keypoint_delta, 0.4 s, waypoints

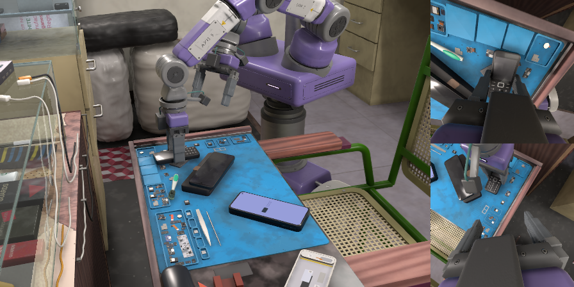R -26 471 1200, -29 87 -40, -81 0 59, 94. L -118 572 1070, -2 100 -2, -34 1 94, 49. Camera 1239, -1 46 89, 100 3 0

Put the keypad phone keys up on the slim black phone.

R500500500504500497496500503 L500486500507500482494500517
